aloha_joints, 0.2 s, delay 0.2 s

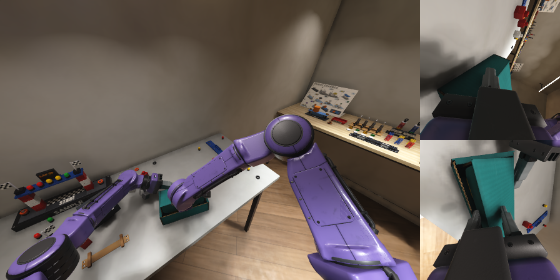R joints 121 10 48 110 -89 -57 28, 502 -18 106, 48 2 -88, 88 3 48, 46. L joints 69 17 93 39 -12 -78 17, 622 19 60, -8 -88 -47, 1 -47 88, 0. Torso joints 800. Base. Camera 132 -26 683, 77 -24 -58, -30 -95 0
[1.198, 0.295, 1.630, 0.688, -0.215, -1.360, 0.295, 0.00, 2.116, 0.170, 0.834, 1.915, -1.545, -0.998, 0.486, 0.49, 0.800, 0.000, 0.000, 0.000]

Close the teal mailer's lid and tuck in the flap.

[1.198, 0.292, 1.631, 0.683, -0.213, -1.365, 0.296, 0.00, 2.106, 0.155, 0.826, 1.904, -1.542, -1.002, 0.495, 0.51, 0.800, 0.000, 0.000, 0.000]
